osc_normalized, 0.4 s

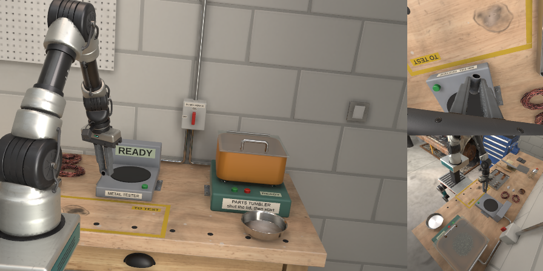R 529 -67 107, 23 -10 -97, 39 92 0, 20. Camera -882 -362 695, 96 -2 -29, 1 -100 10

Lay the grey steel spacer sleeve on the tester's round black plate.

[0.520, -0.242, -0.025, -0.003, -0.003, 0.057, 0.98]
